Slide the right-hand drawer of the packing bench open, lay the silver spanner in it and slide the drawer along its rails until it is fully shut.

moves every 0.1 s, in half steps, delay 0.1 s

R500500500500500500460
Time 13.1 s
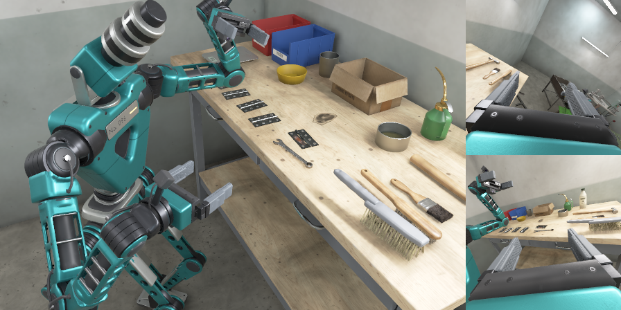C536 R488631411564507577576507436094e414688380 L513588497550507414420465451094e500649578

R509514510508502506460
R524536522520506515460
R535550530526508521500
R536554532528510522461
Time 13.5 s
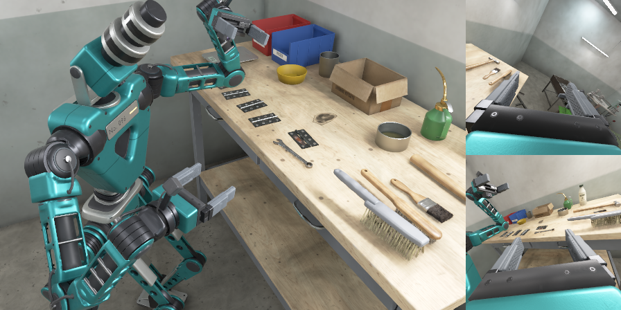C536 R492636414566504575574519435080e413691382 L513588497550507414420465451094e500649578

R535554530528510522500
R535554530526508523500
R535554530527508525500
R535554530525508525500e495526535
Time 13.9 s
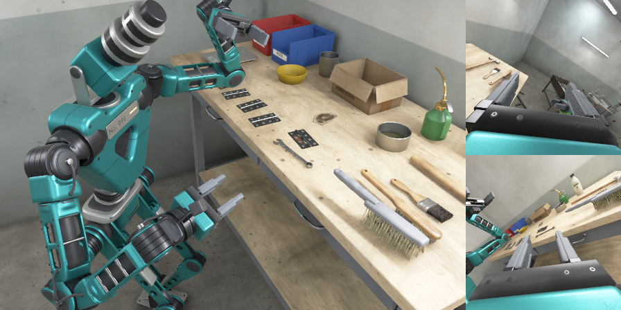C536 R500648421570500571564545437045e410698390 L513588497550507414420465451094e500649578

R535552530523508526500e499522534
R535554530524510528500e499518530
R533554529522510529500e500516525
R533554529520508529500e504512524
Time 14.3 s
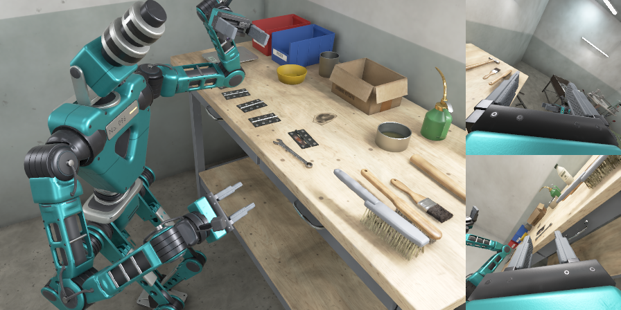C536 R508660428574502567548568444046e409703398 L513589497550507414420465451094e500649578

R533552529521508531500e508510525
R532550527519510532500
R532550527516512530500
R532550527516512530500
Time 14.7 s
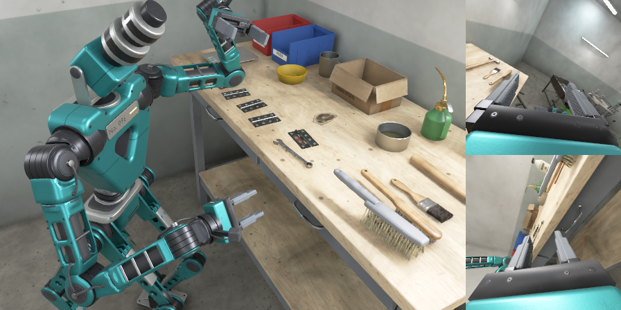C536 R515671434577510562527584453046e411706403 L513589497550507414420465451094e500649578

R532550525516512530500
R530550526514512531500
R530550526514512531500
R529548524515514533500
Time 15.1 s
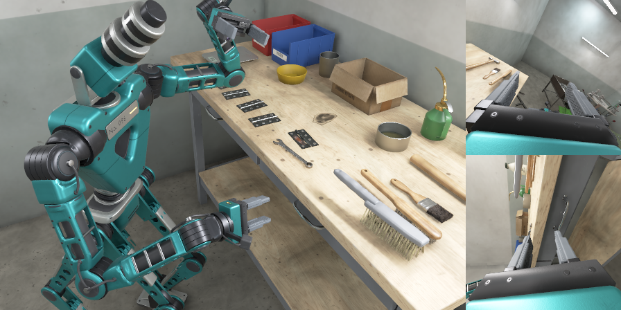C536 R522682440579521557502593463046e414707409 L513588497550507414420465451094e500649578

R529548524515514533500
R530548526513514532500
R530546526513514532500
R527546525513516532500
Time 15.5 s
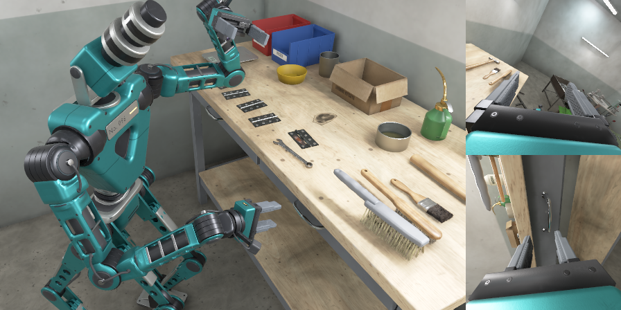C536 R529693446578535552475594475046e420708416 L513588497550507414420465451094e500649578

R519534519509512522500
R509514508
hold
R499500498500500500500
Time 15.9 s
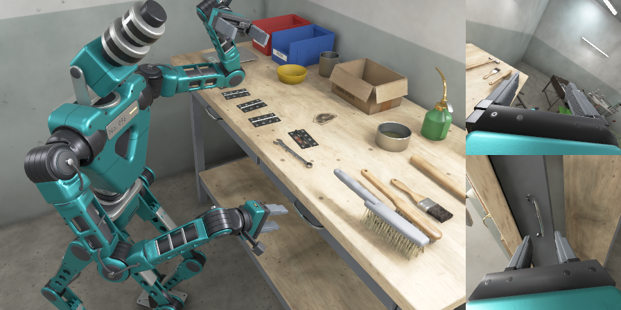C536 R532699449577542549462591482046e424708421 L513588497550507414420465451094e500649578

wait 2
R508502504500500500495
R532512515
R557522527500502500500
R568528533
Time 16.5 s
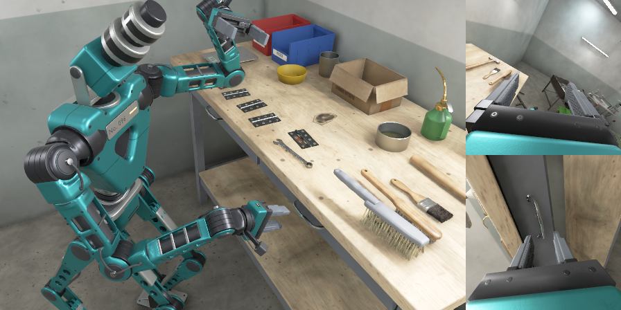C536 R536700450577542549462591482041e426707422 L513588497550507414420465451094e500649578

R566528533
R554526529
R539520523500500500460
R521510512
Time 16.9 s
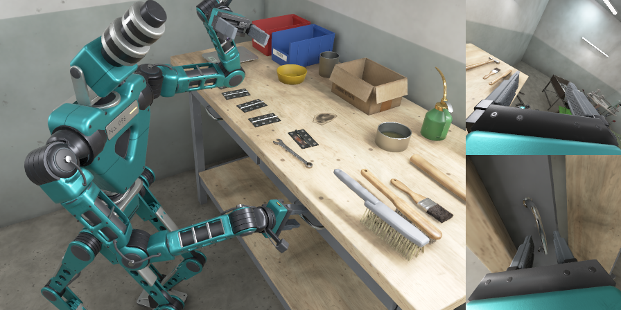C536 R549706457577542548462591482041e436703427 L513589497550507414420465451094e500649578

hold
hold
hold
hold
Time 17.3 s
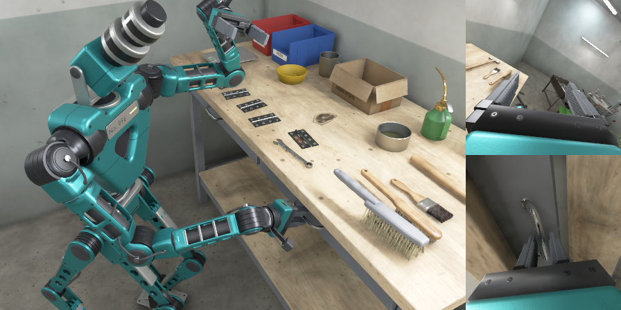C536 R552707459577542548462591482022e438702428 L513588497550507414420465451094e500649578

hold
hold
R495500497 L504506499503498501460
R475500489 L515526493509486503460
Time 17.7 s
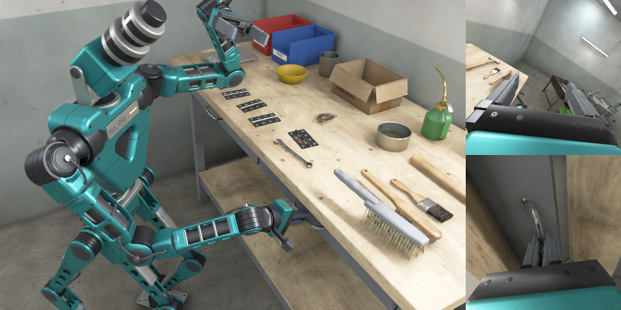C536 R552707459577542548462591483012e438702428 L513588497550507414420465451094e500649578

R450502476 L525546487517474507460
R422502462 L527554487521470508460
R403502456 L528556489522470510465
R401502455 L530562490521472512500
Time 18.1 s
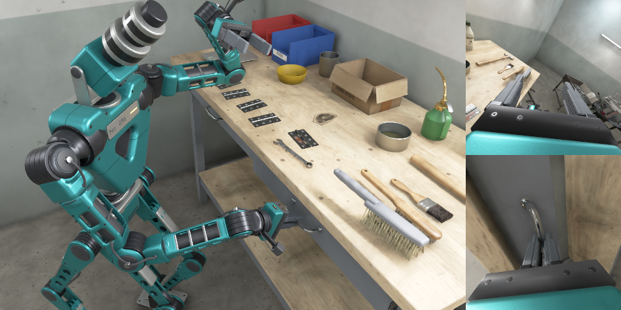C536 R543707454577541548462591483012e430706426 L518597495562519424430468436073e501646578

R401502455 L533566491521472514500
R399502455 L535572493525476517500
R396502454 L537580490525480519500
R397502456 L538586494526488521500
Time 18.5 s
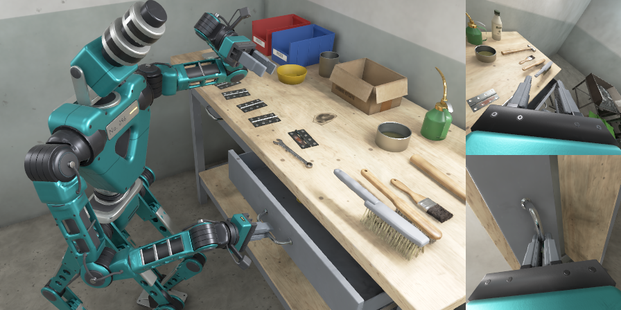C536 R522707444577541548462591483012e410711419 L526612493573538443449475418047e503643574

R398502458 L539590496529496524500
R401502461 L536588501528508522500
R408502465 L533584506526516521500
R426502474 L530574513523520518500
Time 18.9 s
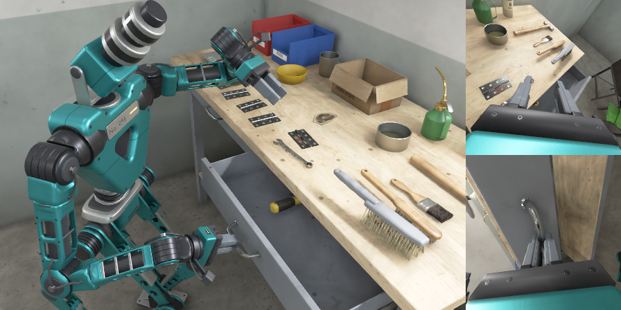C536 R502707435578541548462591484012e388710412 L534629491568558455455484412047e504646573

R448502483 L526566517522524516500
R472502497 L523562518521528514500
R489502504 L520560515521530512500
L519556513522530510500
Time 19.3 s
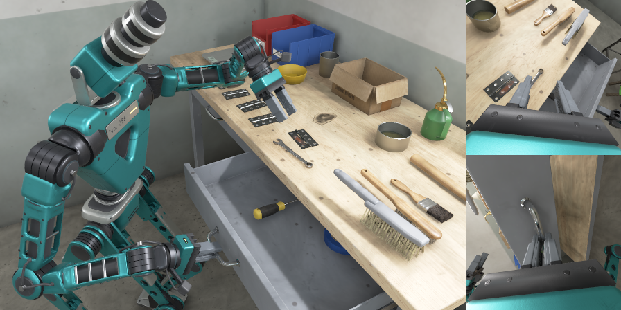C536 R489707429578541548462591484012e376707410 L541647495550575457440493420047e501650576

L518558511519528506500
L523570505512518504500
L526580502505508503500
L520574498
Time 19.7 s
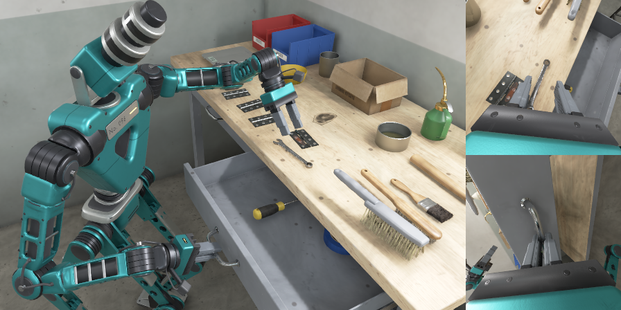C536 R489707429578541548462591484012e376707410 L545659496537583459427499432047e500653577

L513556496
L507528496
hold
hold
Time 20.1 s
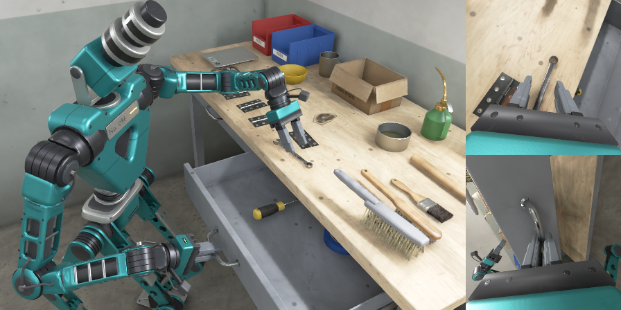C536 R489707429578541548462591484012e376707410 L549674496536584459425500433047e498658578

L499500503500500500489
L499502503502498499500
L499506503502494499500
L496510501
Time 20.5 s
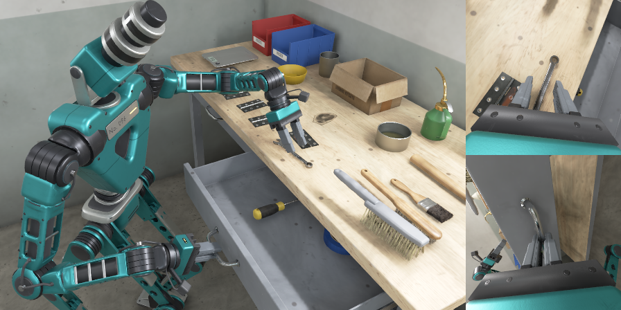C536 R489707429578541548462591484012e376707410 L549674496537584460426500433038e498658578

L495512504
L497510503
L498510501
L500510500
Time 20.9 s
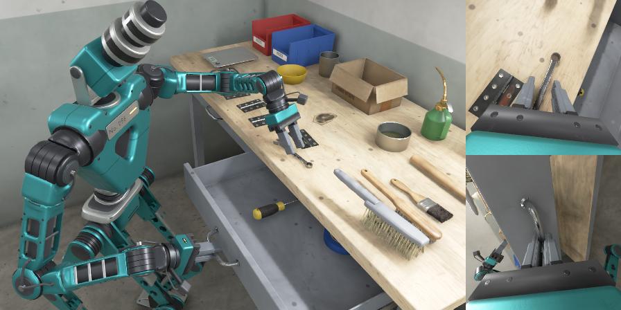C536 R489707429578541548462591484012e376707410 L548677496537584461427501432036e498659579

L500510500
L500508500
L499508503
L501510502
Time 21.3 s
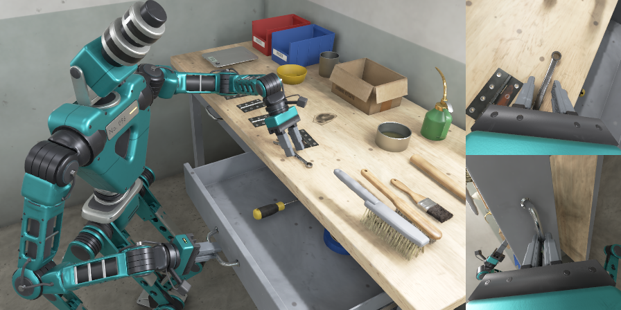C536 R489707429578541548462591484012e376707410 L548678496537584461427500432036e497660579

R500500500500500500500 L500500500500500500500
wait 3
L500500500
hold
L500500500500500500491
hold
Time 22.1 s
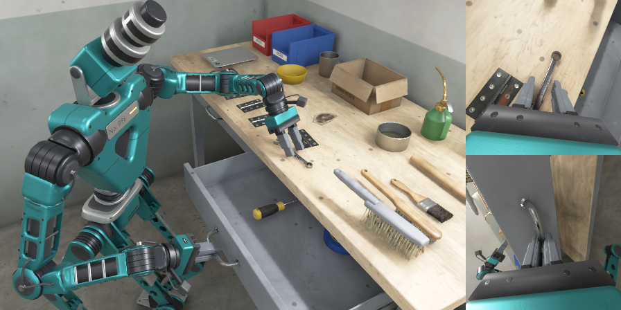C536 R489707429578541548462591484012e376707410 L548678496538584460427500432036e497660579

hold
L501498502
L501498502500498500473
hold
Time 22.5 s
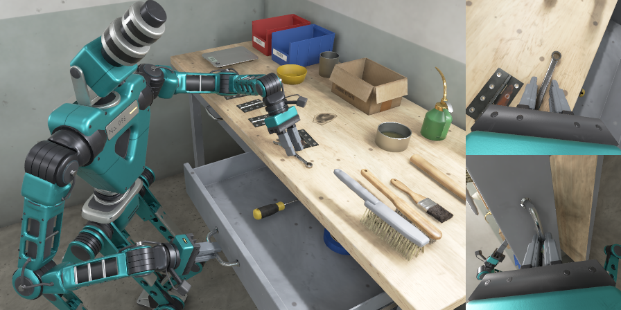C536 R489707429578541548462591484012e376707410 L548678496537584460427500432027e497660579

L500500500500500500500
hold
hold
L500488500
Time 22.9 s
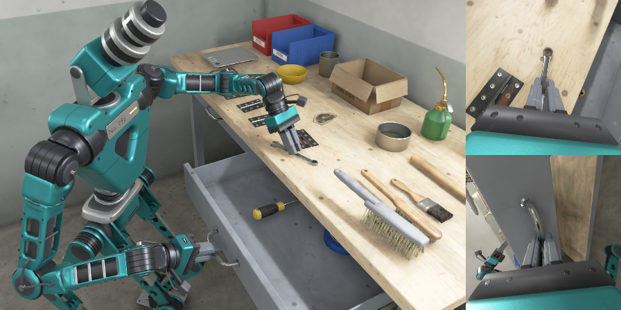C536 R489707429578541548462591484012e376707410 L548678496538584461428500431013e497660579

L499470498
L499450498
L500436500
L500450500
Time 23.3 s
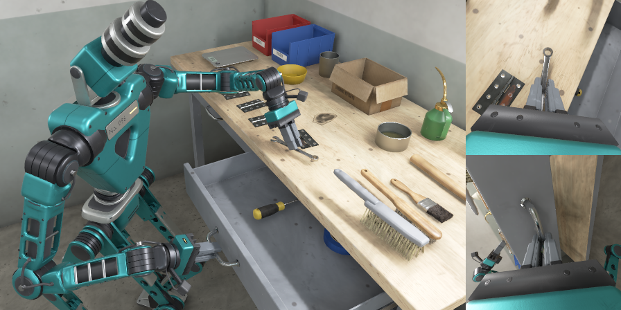C536 R489707429578541548462591484012e376707410 L548672496538584461428500431013e498657578

L500480500
hold
hold
L491500467
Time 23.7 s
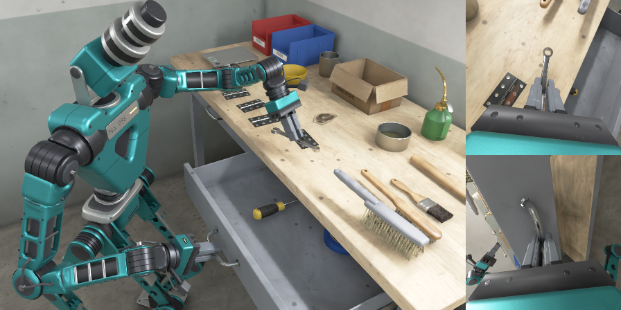C536 R489707429578541548462591484011e376707410 L548666496538584461428500431013e500655577

L481500430500502500500
L474500408500506500500
L471502400500512500500
L472508396500516500500
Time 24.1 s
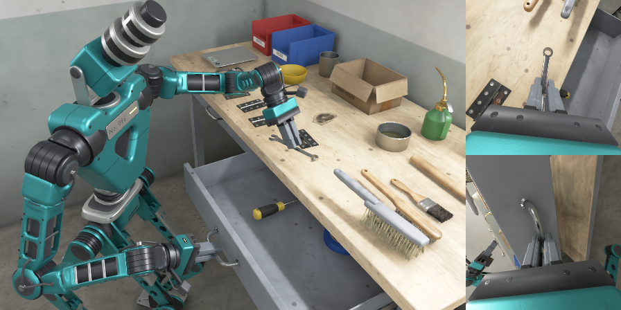C536 R489707429578541548462591484012e376707410 L545666484537584460426500433013e504655567

L474514395500518500500
L476520396499520498500
L479528397499518498500
L481536399498518501500
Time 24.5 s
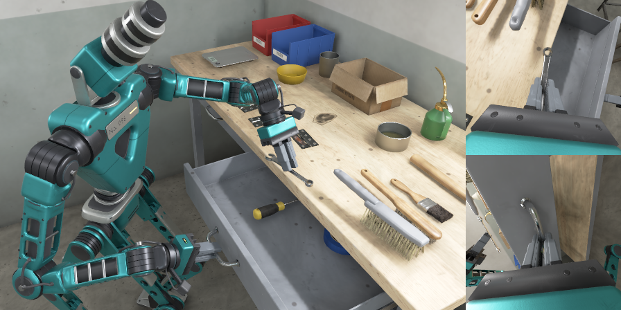C536 R489707429578541548462591484012e376707410 L539668463532584456419500442013e508656549

L486544401498516501500
L490554406500510500500
L493560414
L495570422
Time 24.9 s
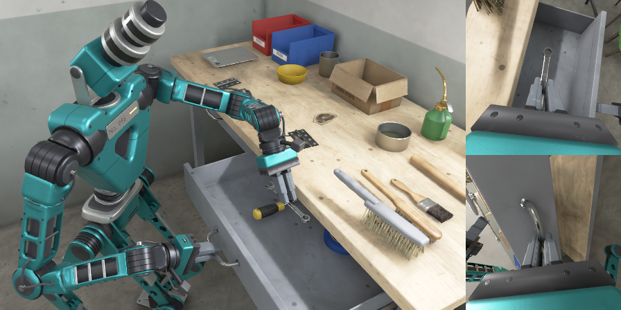C536 R489707429578541548462591484012e376707410 L536677441526584453412500452013e508658532

L500580430
L502590442
L505596456
L507590470
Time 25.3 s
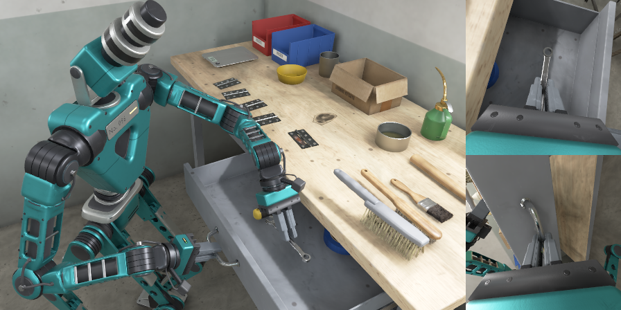C536 R489707429578541548462591484012e376707410 L535696423525584453412500453013e503663519

L508580480
L507560489
L505542496
L504526499
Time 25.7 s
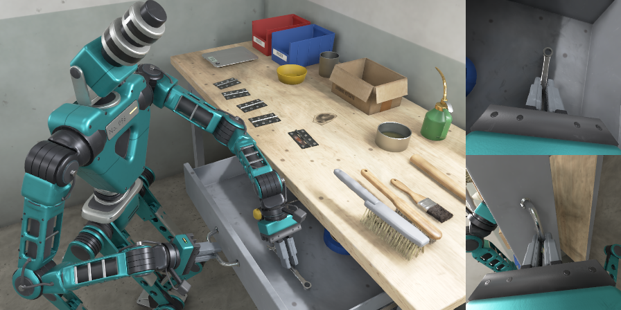C536 R489707429578541548462591484012e376707410 L536713417526584453412500453013e499669513

L502516499500500500517
L500508500
hold
hold
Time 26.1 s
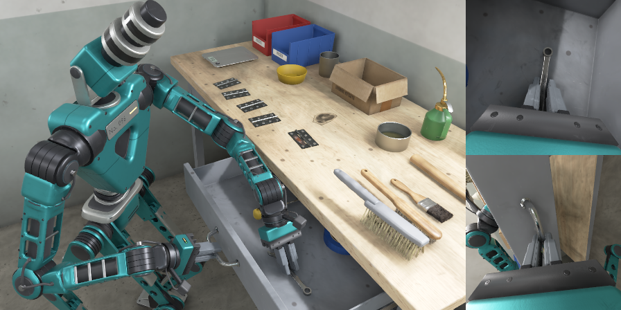C536 R489707429578541548462591484012e376707410 L536717417526584452412500453022e498670513

hold
hold
L501472502
L500442500
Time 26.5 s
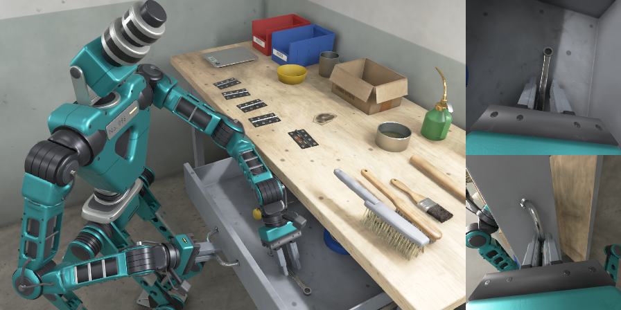C536 R489707429578541548462591484012e376707410 L536716417526584453412500453030e498671513

L500418500
L500410500
L500404500
L496404501
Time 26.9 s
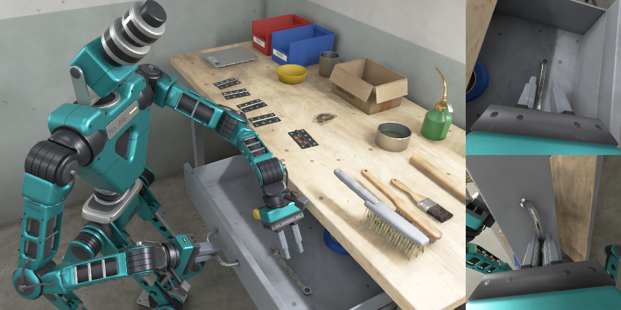C536 R489707429578541548462591484012e376707410 L537698417526584452412500453030e501664513

L492404507
L488406514
L482410523
L476416529
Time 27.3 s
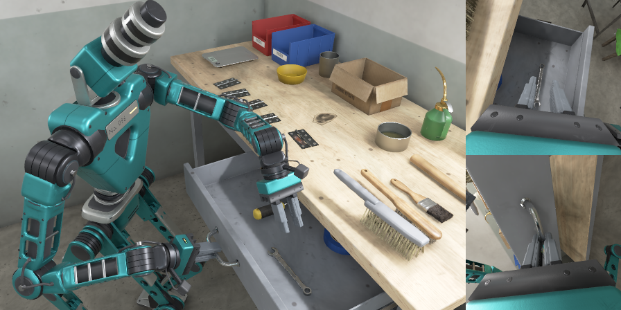C536 R489707429578541548462591484012e376707410 L535679419526584452412500453030e504654514

L473426532
L473444532
L483468520
L494492506500500500500
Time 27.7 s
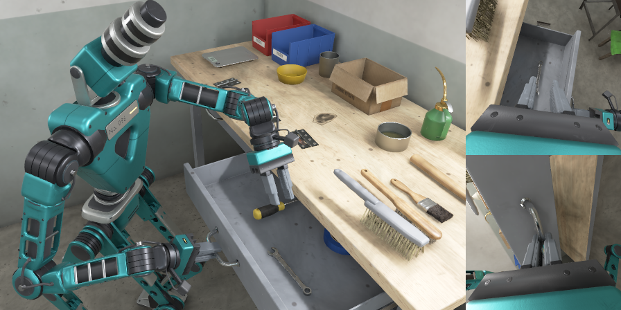C536 R489707429578541548462591484011e376707410 L529662427526584452412500453030e507648518

hold
hold
R503500501 L502500499
R518500509
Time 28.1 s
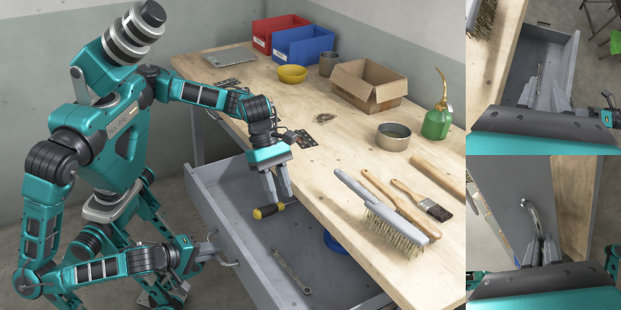C536 R489707429578541548462591484011e376707410 L528662427526584452412500453030e507648519

R538500519 L500500500
R561500531
R575500536
R588500543
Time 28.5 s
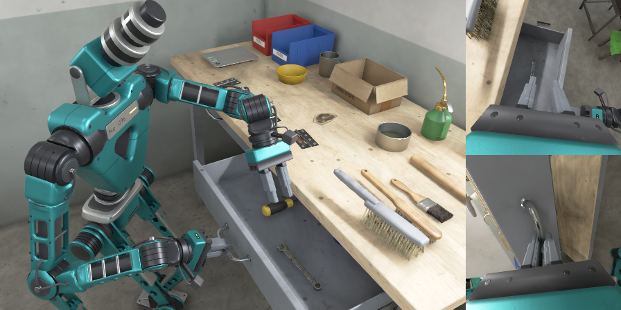C536 R498707433577541548462591484012e384709411 L528662427526584452412501453030e507648519

R595500547
R600500547
R600500547
R600500547
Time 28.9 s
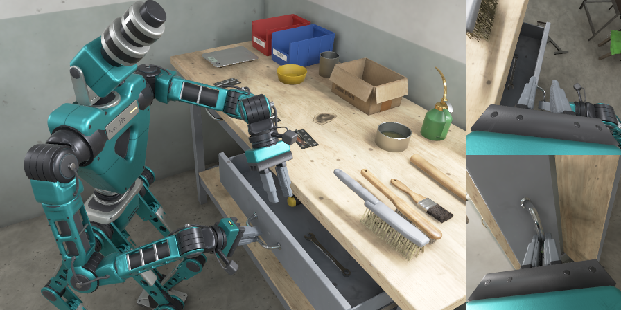C536 R519707443577542548461591484012e405711416 L528662427526584452412501453030e507648519

R597500546
R592500543
R585500540
R567500531
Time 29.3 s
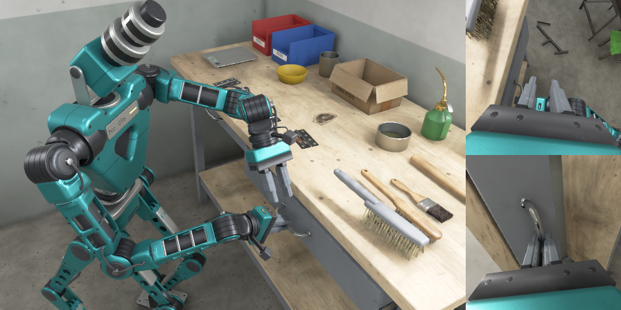C536 R538707452577541548461591484012e426708423 L528662427526584452412501453030e507648519

R549500522
R532500515
R525500511
R517500507
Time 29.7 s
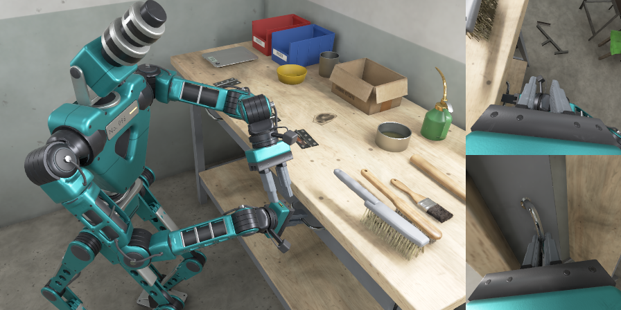C536 R551707458577541548462591484012e436703427 L528662427526584452412500453030e507648519

R507500502500500500525
hold
R502500499
hold
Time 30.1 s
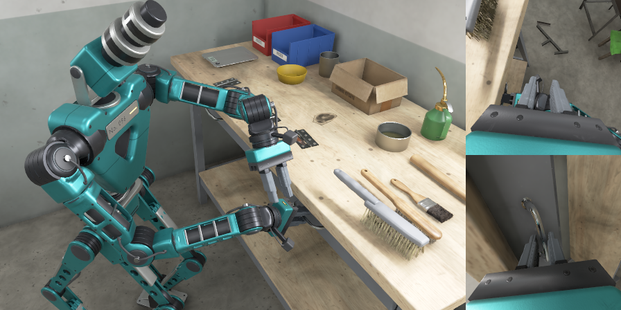C536 R553707459577541548462591484022e438702428 L528662427526584452412500453030e507648519

hold
hold
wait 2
R472486484
R443472466
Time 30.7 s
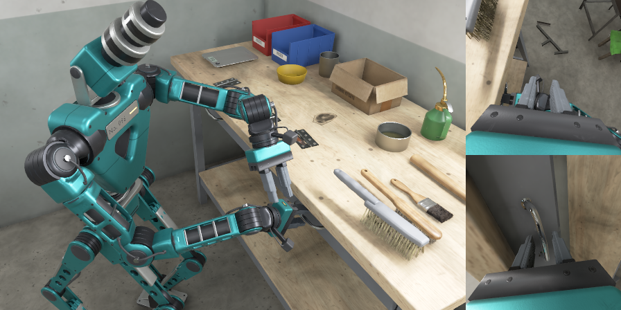C536 R552707459577541548462591484037e438702428 L528662427526584452412500453030e507648519

R428462454
R422458450500500500534
R426460453
R437466462
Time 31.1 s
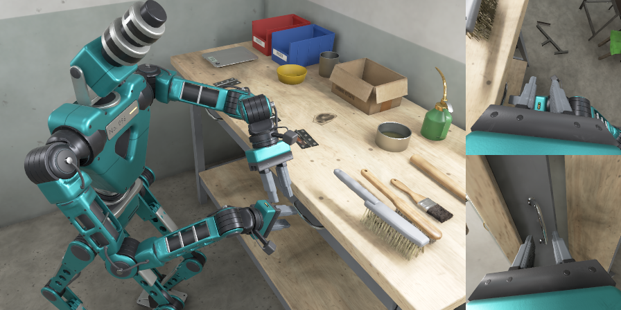C536 R538699450578541548462591484038e428706421 L529662427526584452412500453030e507648519

R463482478
hold
R500498500
hold
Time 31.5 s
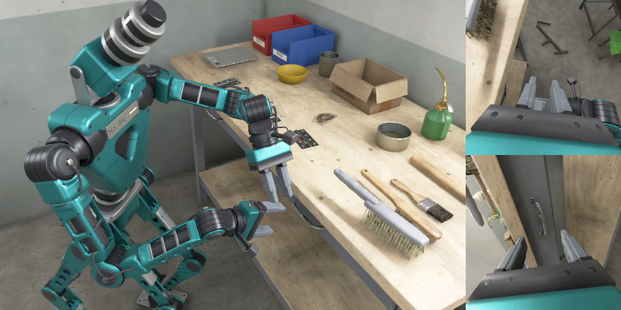C536 R529695444578541548462591484071e422708417 L528662427526584452412500453030e507648519

hold
R500500500
hold
hold
